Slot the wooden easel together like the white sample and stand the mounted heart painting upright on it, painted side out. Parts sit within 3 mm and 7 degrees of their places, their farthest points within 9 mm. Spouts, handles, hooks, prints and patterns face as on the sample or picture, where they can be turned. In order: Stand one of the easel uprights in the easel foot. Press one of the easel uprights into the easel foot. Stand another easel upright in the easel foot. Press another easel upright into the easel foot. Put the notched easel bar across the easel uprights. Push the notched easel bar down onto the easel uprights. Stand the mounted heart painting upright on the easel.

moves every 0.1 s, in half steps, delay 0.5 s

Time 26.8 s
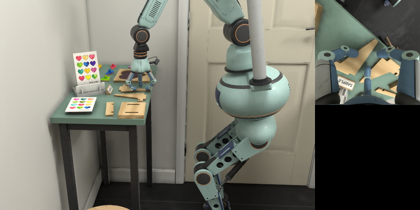C523 R484643633500600502508502400047t500469633i527516632m473516632e532508642

R500512500
R500510500
R500510500
R500512500
R500500500
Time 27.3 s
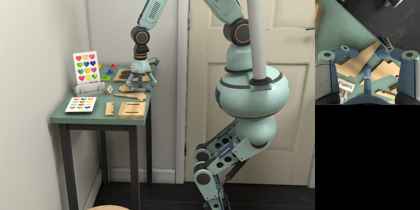C523 R484644634500600502510502400047t500469633i527516632m473516632e532509642

hold
Rm500500501
hold
Ri500500501
hold
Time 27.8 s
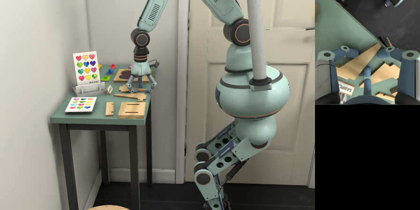C523 R484647634500600502510502400047t500469633i527516631m473516632e530510642

Rt500506499
Rt500503502
Rt500503503
Rt500507499
Rt500508497
Rt500507498
Rt500505498m500498500
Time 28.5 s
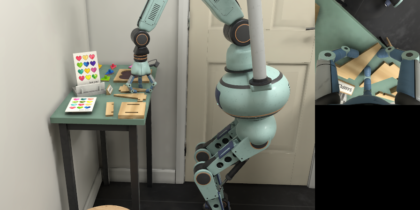C523 R484646634500600502510502400045t500471633i527516632m473516633e530510642

Ri501499500
hold
hold
R500498500
R500494500
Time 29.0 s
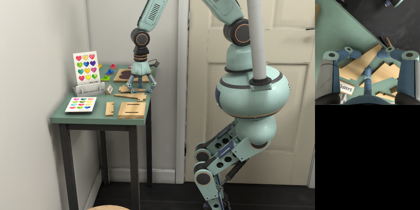C523 R484646634500600502510502400043t500475634i527517633m473518633e530510642

R500492500
R500488500
R499472497498502499500
R498456492495506497500
R497448479489514491500
R496450466484522485500
R494460458479524481500
R495470453477524480500
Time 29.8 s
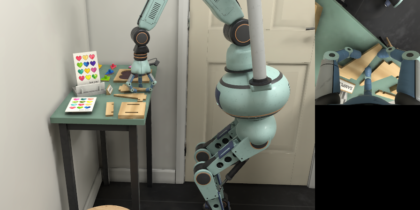C523 R484644634500600502510502400044t500475634i527517633m473518633e531509642

R495476453477524480500
R495476453474524481500
R495476456474522481500
R494476458474522481500
R493476460474524481500
